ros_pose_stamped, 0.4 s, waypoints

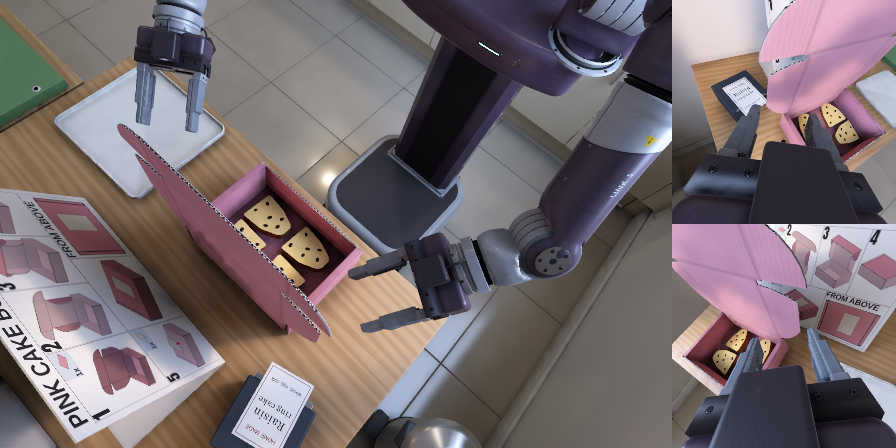R 634 -187 241, 69 51 -52, 58 -81 -1, 61. L 629 205 240, 70 -49 -52, -57 -82 0, 61. Base. Camera 794 222 782, -36 -20 -91, -67 73 11
right_pose: {position: {x: 0.6342, y: -0.1868, z: 0.2408}, orientation: {x: -0.829, y: -0.265, z: -0.467, w: 0.156}}
right_gripper: {position: 0.0607}
left_pose: {position: {x: 0.6286, y: 0.2048, z: 0.2398}, orientation: {x: 0.832, y: -0.258, z: 0.469, w: 0.146}}
left_gripper: {position: 0.0609}
base: {forward: 0.0000, left: 0.0000, turn_left: 0.000}

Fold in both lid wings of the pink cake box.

right_pose: {position: {x: 0.6912, y: -0.1613, z: 0.2360}, orientation: {x: -0.801, y: -0.331, z: -0.459, w: 0.193}}
left_pose: {position: {x: 0.6859, y: 0.1826, z: 0.2350}, orientation: {x: 0.805, y: -0.325, z: 0.460, w: 0.186}}
base: {forward: -0.0001, left: 0.0000, turn_left: 0.000}
